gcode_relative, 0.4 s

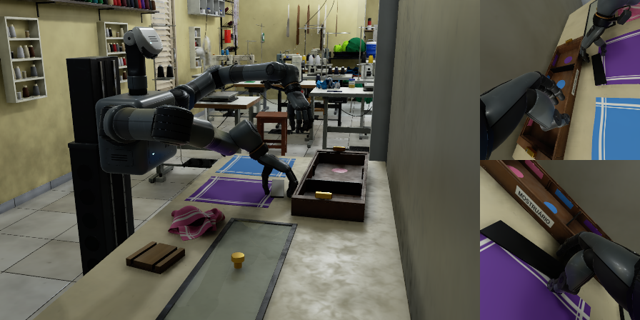R 533 -7 18, 1 0 -100, 99 17 1, 54, tips 17 11 123, 27 82 125, 6 82 124, -16 82 121. L 546 284 170, 0 0 -100, -63 77 0, 30, tips 17 -24 124, 26 -70 124, 6 -70 124, -15 -71 121. Base. Camera 792 -1398 501, -26 93 -26, 96 27 -1

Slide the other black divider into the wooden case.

T1 G91 G1 X-0.8 Y0.2 Z-2.1 A0.0 B0.0 C0.0 S53.9
T2 G91 G1 X0.0 Y0.0 Z0.0 A0.0 B0.0 C0.0 S29.9
